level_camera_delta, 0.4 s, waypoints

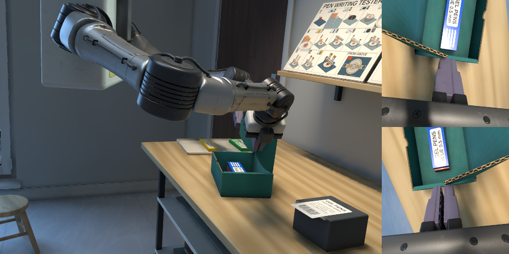R 197 252 1044, -4 80 60, 100 0 7, 3. L 177 252 1320, 4 80 -60, -100 0 -7, 0. Base. Camera 422, 1 21 98, 100 -6 0

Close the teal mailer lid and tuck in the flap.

R567502464516500501548 L561502547483500498538 B500500500
